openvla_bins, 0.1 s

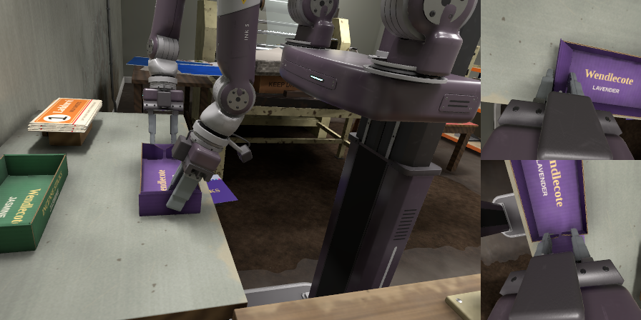R -194 -51 801, -2 100 8, -96 1 -29, 40. L -124 71 605, -50 83 26, -26 -43 87, 31. Base. Camera 357, 11 -91 -41

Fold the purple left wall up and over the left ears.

128 128 128 128 128 128 111 129 130 126 128 128 128 75 128 128 128
